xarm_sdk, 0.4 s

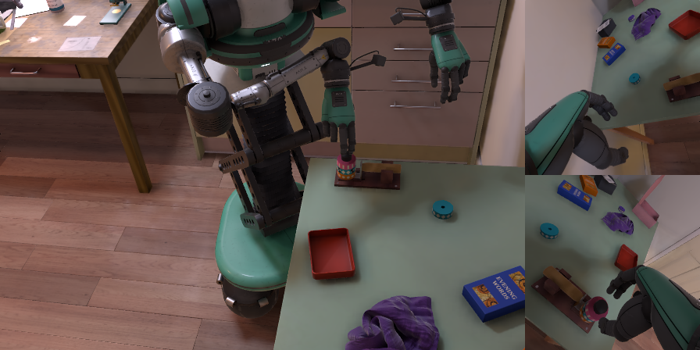R 409 44 114, 0 1 -100, 90 -43 0, 40, tips 15 19 124, 24 74 125, 6 74 125, -10 41 66, -22 39 59. L 426 299 180, 1 1 -100, -97 23 0, 54, tips 15 -12 124, 24 -81 126, 6 -81 125, -10 -41 66, -21 -39 60. Base. Camera 1335 -498 993, -70 24 -67, 41 91 -10
right.set_servo_cartesian([409.0, 43.9, 114.3, -179.9, -0.4, 64.3])
right.set_gripper_position(354)
right.move_thumb(15.1, 19.2, 124.4)
right.move_index(23.6, 74.3, 125.4)
right.move_middle(6.0, 74.2, 125.3)
right.move_ring(-10.2, 40.5, 65.7)
right.move_little(-21.6, 39.2, 59.3)
left.set_servo_cartesian([426.3, 299.5, 180.2, -179.8, 0.7, -103.2])
left.set_gripper_position(474)
left.move_thumb(15.3, -12.2, 124.5)
left.move_index(23.6, -80.6, 125.6)
left.move_middle(6.1, -81.0, 125.3)
left.move_ring(-10.0, -40.6, 66.2)
left.move_little(-21.0, -39.2, 59.9)
base.move(0.0, 0.0, 0.0)

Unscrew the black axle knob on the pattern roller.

right.set_servo_cartesian([410.9, 44.2, 97.9, -179.7, -0.2, 23.4])
right.set_gripper_position(357)
right.move_thumb(15.3, 18.3, 124.6)
right.move_middle(6.0, 74.4, 125.4)
right.move_ring(-10.3, 40.7, 65.6)
right.move_little(-21.4, 39.1, 59.2)
left.set_servo_cartesian([426.2, 299.7, 180.1, -179.8, 0.7, -103.2])
left.move_thumb(15.4, -12.1, 124.5)
left.move_index(23.8, -80.6, 125.6)
left.move_middle(6.0, -81.2, 125.3)
left.move_ring(-9.4, -40.6, 66.3)
left.move_little(-20.7, -39.3, 60.0)
